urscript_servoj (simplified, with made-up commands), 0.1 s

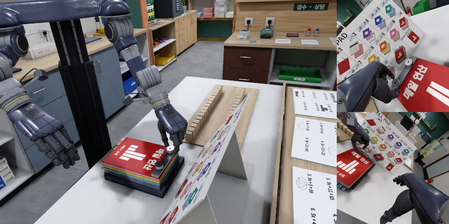R joints 23 66 -51 75 58 -80 -8, 604 -78 201, 1 0 -100, 73 69 0, 96, tips 15 -12 123, 21 106 124, 4 106 125, -13 107 122, -28 104 102. L joints 24 33 -31 92 2 -86 25, 572 238 88, 0 -1 -100, -96 -29 0, 17, tips 15 -25 124, 16 -70 125, 7 -44 68, -10 -41 60, -22 -40 54. Torso joints 573. Base. Camera 1156 34 562, -83 29 -48, 36 93 -6
right: servoj([0.4016, 1.1585, -0.8916, 1.3176, 1.0158, -1.3987, -0.1398])
right: rq_move(0)
right: set_thumb([0.015, -0.012, 0.123])
right: set_index([0.021, 0.106, 0.124])
right: set_middle([0.004, 0.106, 0.125])
right: set_ring([-0.013, 0.107, 0.122])
right: set_little([-0.028, 0.104, 0.102])
left: servoj([0.4183, 0.5716, -0.5380, 1.6046, 0.0306, -1.4999, 0.4432])
left: rq_move(210)
left: set_thumb([0.015, -0.025, 0.124])
left: set_index([0.016, -0.070, 0.125])
left: set_middle([0.007, -0.044, 0.068])
left: set_ring([-0.010, -0.041, 0.060])
left: set_little([-0.022, -0.040, 0.054])
set_torso([0.573])
set_base([0.000, 0.000, 0.0000])

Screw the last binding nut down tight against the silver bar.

left: servoj([0.2726, 0.6366, -0.5401, 1.5069, -0.2191, -1.6892, 0.9204])
left: rq_move(208)
left: set_thumb([0.015, -0.024, 0.125])
left: set_index([0.015, -0.070, 0.125])
left: set_middle([0.006, -0.044, 0.073])
left: set_ring([-0.010, -0.040, 0.064])
left: set_little([-0.022, -0.040, 0.056])
set_base([0.000, 0.000, 0.0001])
